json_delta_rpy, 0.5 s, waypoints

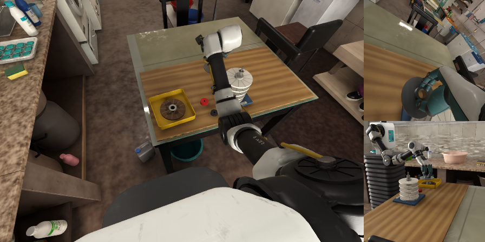R 610 -372 171, 1 0 -100, 91 -42 1, 26, tips 15 24 124, 24 66 126, 6 65 125, -10 42 56, -22 41 51. Base. Camera 71 -26 670, 48 -16 -86, -31 -95 1

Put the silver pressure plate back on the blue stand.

{"arm": {"position": {"x": -73.2, "y": -65.7, "z": 77.2}, "rotation": {"roll": 0.0, "pitch": 0.2, "yaw": 15.6}, "grip": 0.12, "thumb": {"thumb_x": 1.9, "thumb_y": 22.0, "thumb_z": -6.0}, "index": {"index_x": -2.0, "index_y": -12.0, "index_z": -4.0}, "middle": {"middle_x": -0.4, "middle_y": -10.8, "middle_z": -3.8}, "ring": {"ring_x": 0.1, "ring_y": 0.7, "ring_z": -0.5}, "little": {"little_x": 0.4, "little_y": 0.1, "little_z": 0.1}}}
